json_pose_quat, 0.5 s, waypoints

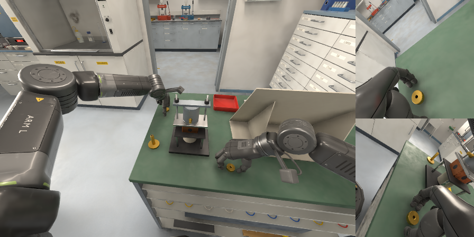R 398 -69 15, 0 0 -100, 7 100 0, 41, tips 15 19 124, 24 75 125, 7 75 125, -10 40 63, -21 39 58. L 654 276 15, 0 1 -100, -97 -24 0, 70, tips 15 -4 124, 24 -90 125, 6 -89 126, -10 -40 65, -22 -40 58. Base. Head 18 37. Camera 119 27 460, 71 24 -66, 30 -95 -3
{"right": {"position": [0.398, -0.069, 0.015], "rotation": [0.000, -0.036, -0.999, 0.001], "gripper": 0.041, "thumb": [0.015, 0.019, 0.124], "index": [0.024, 0.075, 0.125], "middle": [0.007, 0.075, 0.125], "ring": [-0.010, 0.040, 0.063], "little": [-0.021, 0.039, 0.058]}, "left": {"position": [0.654, 0.276, 0.015], "rotation": [0.003, -0.787, 0.617, 0.001], "gripper": 0.070, "thumb": [0.015, -0.004, 0.124], "index": [0.024, -0.090, 0.125], "middle": [0.006, -0.089, 0.126], "ring": [-0.010, -0.040, 0.065], "little": [-0.022, -0.040, 0.058]}, "base": [0.000, 0.000, 0.000], "head": [0.308, 0.640]}

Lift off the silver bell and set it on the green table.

{"right": {"position": [0.426, -0.052, 0.166], "rotation": [0.001, -0.141, -0.990, 0.000], "gripper": 0.042, "ring": [-0.010, 0.040, 0.066], "little": [-0.021, 0.039, 0.059]}, "left": {"position": [0.624, 0.226, 0.143], "rotation": [0.003, -0.739, 0.674, 0.001], "gripper": 0.071, "index": [0.023, -0.091, 0.125], "middle": [0.006, -0.090, 0.125], "ring": [-0.010, -0.040, 0.066], "little": [-0.021, -0.039, 0.060]}}
